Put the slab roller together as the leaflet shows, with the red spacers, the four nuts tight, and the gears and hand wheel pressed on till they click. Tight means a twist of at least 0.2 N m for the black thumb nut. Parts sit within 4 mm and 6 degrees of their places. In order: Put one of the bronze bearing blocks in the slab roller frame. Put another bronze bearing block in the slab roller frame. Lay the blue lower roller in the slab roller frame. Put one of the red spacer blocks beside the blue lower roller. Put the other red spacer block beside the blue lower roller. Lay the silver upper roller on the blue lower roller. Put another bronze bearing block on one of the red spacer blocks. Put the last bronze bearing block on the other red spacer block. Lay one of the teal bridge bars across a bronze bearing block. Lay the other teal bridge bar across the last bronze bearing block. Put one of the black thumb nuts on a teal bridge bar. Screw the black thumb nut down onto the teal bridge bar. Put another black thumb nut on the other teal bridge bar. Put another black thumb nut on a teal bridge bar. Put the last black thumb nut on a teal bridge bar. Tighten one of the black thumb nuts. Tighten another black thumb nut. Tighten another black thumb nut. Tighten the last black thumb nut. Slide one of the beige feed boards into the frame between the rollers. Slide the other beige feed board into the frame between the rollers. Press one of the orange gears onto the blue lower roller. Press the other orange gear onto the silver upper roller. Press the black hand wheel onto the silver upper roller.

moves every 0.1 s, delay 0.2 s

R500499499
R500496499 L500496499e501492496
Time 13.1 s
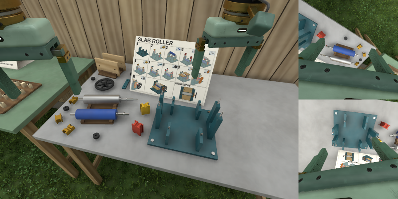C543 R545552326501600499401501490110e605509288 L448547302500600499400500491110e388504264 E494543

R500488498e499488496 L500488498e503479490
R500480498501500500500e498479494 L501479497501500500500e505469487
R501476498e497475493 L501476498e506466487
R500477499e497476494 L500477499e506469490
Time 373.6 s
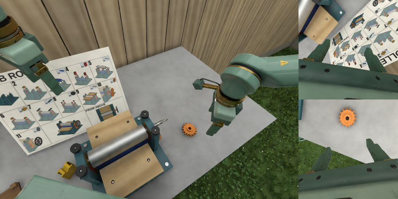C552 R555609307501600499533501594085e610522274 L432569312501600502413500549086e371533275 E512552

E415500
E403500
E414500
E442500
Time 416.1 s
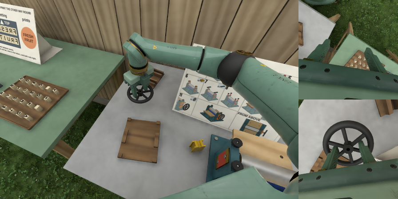C552 R491616345500600500574500567048e559560321 L401569270500600503400500502086e365533209 E484552

R502481469
R501487481
R501493491
hold
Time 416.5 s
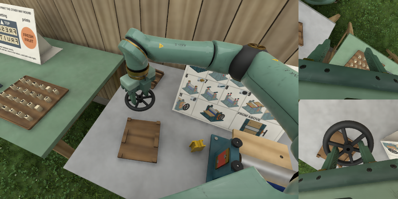C552 R492605329500600500574500567048e564556322 L401569270500600503400500502086e365533209 E484552

hold
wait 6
B500500499
B499499496
B499498493
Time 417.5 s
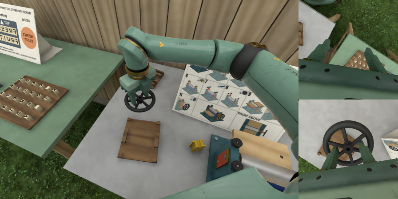C552 R492605328500600499574500567048e564555322 L401569270500600503400500502086e365533209 E484552

B498497490
B498496488
B497496486
B497496485
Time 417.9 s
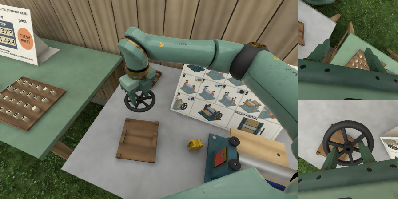C552 R492605328500600499574500567048e565555321 L401569270500600503400500502086e365533210 E484552

B497495484
B497495483
B496495482
B496495482
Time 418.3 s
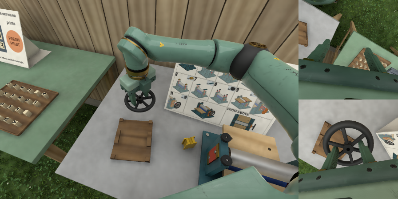C552 R492605328500600499574500567048e565555321 L401569270500600503400500502086e365533210 E484552

B497495483
B497496485
B498496487
B498496488
